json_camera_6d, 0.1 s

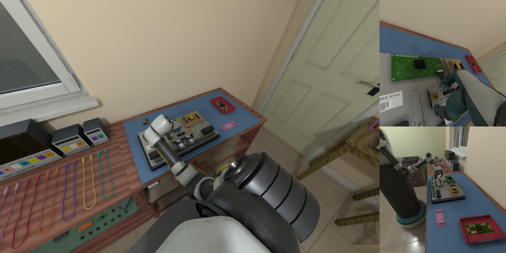R -112 50 775, -1 69 72, 25 -70 67, 42, tips 15 18 124, 24 75 125, 6 75 125, -10 40 66, -22 40 59. Base. Head -46 46. Camera 713, 0 -69 -72
{"arm": {"position": [-0.112, 0.050, 0.775], "rotation": [-0.969, -0.181, 0.166, 0.245, -0.698, 0.673], "gripper": 0.042, "thumb": [0.015, 0.018, 0.124], "index": [0.024, 0.075, 0.125], "middle": [0.006, 0.075, 0.125], "ring": [-0.010, 0.040, 0.066], "little": [-0.022, 0.040, 0.059]}, "base": [0.000, 0.000, 0.000], "head": [-0.798, 0.799]}

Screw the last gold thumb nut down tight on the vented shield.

{"arm": {"position": [-0.107, 0.035, 0.755], "rotation": [-0.987, -0.122, 0.109, 0.163, -0.710, 0.685], "gripper": 0.042, "thumb": [0.015, 0.018, 0.124], "index": [0.024, 0.075, 0.125], "middle": [0.006, 0.075, 0.125], "ring": [-0.010, 0.040, 0.066], "little": [-0.022, 0.040, 0.059]}, "base": [0.000, 0.000, 0.000], "head": [-0.797, 0.799]}
